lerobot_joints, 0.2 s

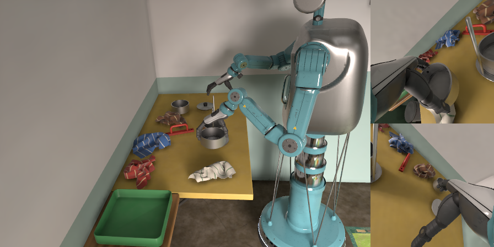R joints 36 36 -43 107 27 -74 36, 505 -184 137, -1 0 -100, 98 18 -1, 96, tips 16 -32 110, 21 126 110, 4 126 112. L joints 5 13 -8 129 -6 -95 30, 415 263 148, 1 0 -100, -94 -34 -1, 96, tips 16 13 122, 21 -109 121, 4 -107 125. Torso joints 373. Base. Camera 31 1363 865, 37 -79 -48, -92 -38 -8
{"right_j1.pos": 36.2, "right_j2.pos": 35.9, "right_j3.pos": -43.3, "right_j4.pos": 106.7, "right_j5.pos": 26.6, "right_j6.pos": -73.7, "right_j7.pos": 36.4, "right_grip.pos": 100, "right_thumb_x.pos": 15.7, "right_thumb_y.pos": -32.1, "right_thumb_z.pos": 110.4, "right_index_x.pos": 21.1, "right_index_y.pos": 126.0, "right_index_z.pos": 110.0, "right_middle_x.pos": 3.9, "right_middle_y.pos": 126.4, "right_middle_z.pos": 111.6, "left_j1.pos": 5.0, "left_j2.pos": 13.3, "left_j3.pos": -7.8, "left_j4.pos": 129.1, "left_j5.pos": -5.7, "left_j6.pos": -95.0, "left_j7.pos": 29.8, "left_grip.pos": 100, "left_thumb_x.pos": 15.8, "left_thumb_y.pos": 13.1, "left_thumb_z.pos": 121.7, "left_index_x.pos": 21.3, "left_index_y.pos": -109.4, "left_index_z.pos": 121.4, "left_middle_x.pos": 4.5, "left_middle_y.pos": -106.7, "left_middle_z.pos": 125.0, "t1.pos": 373.0, "forward.pos": 0.0, "left.pos": 0.0, "turn_left.pos": 0.0}

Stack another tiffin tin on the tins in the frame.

{"right_j1.pos": 36.2, "right_j2.pos": 35.8, "right_j3.pos": -43.3, "right_j4.pos": 106.7, "right_j5.pos": 26.6, "right_j6.pos": -73.7, "right_j7.pos": 36.4, "right_grip.pos": 100, "right_thumb_x.pos": 15.8, "right_thumb_y.pos": -31.5, "right_thumb_z.pos": 111.1, "right_index_x.pos": 21.1, "right_index_y.pos": 125.9, "right_index_z.pos": 110.2, "right_middle_x.pos": 3.9, "right_middle_y.pos": 126.6, "right_middle_z.pos": 111.3, "left_j1.pos": 1.8, "left_j2.pos": 12.4, "left_j3.pos": -15.3, "left_j4.pos": 135.6, "left_j5.pos": -11.4, "left_j6.pos": -99.8, "left_j7.pos": 34.3, "left_grip.pos": 95, "left_thumb_x.pos": 14.7, "left_thumb_y.pos": -5.1, "left_thumb_z.pos": 124.5, "left_index_x.pos": 20.1, "left_index_y.pos": -94.9, "left_index_z.pos": 125.7, "left_middle_x.pos": 4.1, "left_middle_y.pos": -94.9, "left_middle_z.pos": 126.2, "t1.pos": 373.1, "forward.pos": 0.0, "left.pos": 0.0, "turn_left.pos": 0.0}
